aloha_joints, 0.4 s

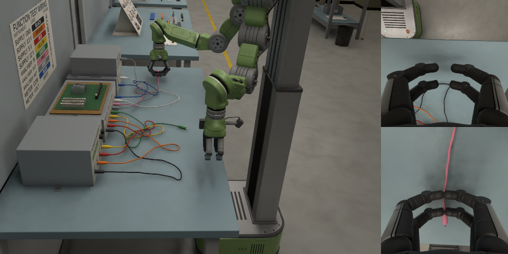R joints 17 -8 28 82 134 128 111, 441 -304 23, 0 0 -100, 99 12 0, 0, tips 19 -7 131, 18 6 131, -18 7 130, -18 -8 130. L joints 64 -3 28 89 118 150 -36, 251 544 86, 0 -1 -100, -1 100 -1, 20, tips 18 18 131, 18 -18 130, -18 -19 130, -18 18 131. Torso joints 820. Base. Camera 411 1590 781, -7 -87 -49, -100 5 5
[1.120, -0.059, 0.483, 1.556, 2.067, 2.621, -0.623, 0.16, 0.018, 0.018, 0.131, 0.018, -0.018, 0.130, -0.018, -0.019, 0.130, -0.018, 0.018, 0.131, 0.288, -0.140, 0.494, 1.431, 2.346, 2.231, 1.942, 0.00, 0.019, -0.007, 0.131, 0.018, 0.006, 0.131, -0.018, 0.007, 0.130, -0.018, -0.008, 0.130, 0.820, 0.000, 0.000, 0.000]

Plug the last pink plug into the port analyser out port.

[1.120, -0.059, 0.483, 1.556, 2.068, 2.620, -0.622, 0.16, 0.018, 0.018, 0.131, 0.018, -0.018, 0.130, -0.018, -0.019, 0.130, -0.018, 0.018, 0.130, 0.279, -0.151, 0.523, 1.436, 2.319, 2.272, 1.890, 0.00, 0.019, 0.003, 0.123, 0.018, -0.011, 0.119, -0.018, -0.007, 0.121, -0.018, 0.006, 0.121, 0.820, 0.000, 0.000, 0.000]
